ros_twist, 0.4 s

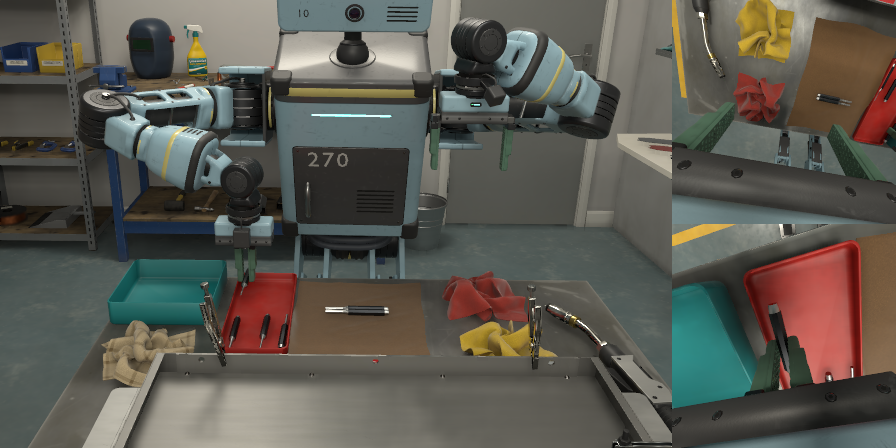R 355 -206 57, 0 0 -100, 0 100 0, 12. L 449 210 329, 0 0 -100, 0 -100 0, 110. Base. Camera 1607 13 659, -93 -3 -36, -3 100 1

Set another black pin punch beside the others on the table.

right_twist: {linear: {x: 0.006, y: 0.035, z: 0.008}, angular: {x: 0.00, y: 0.00, z: -0.25}}
right_gripper: {position: 0.000}
left_twist: {linear: {x: 0.000, y: 0.000, z: 0.000}, angular: {x: 0.00, y: 0.00, z: 0.00}}
left_gripper: {position: 0.110}
cmd_vel: {linear: {x: 0.000, y: 0.000}, angular: {z: 0.000}}
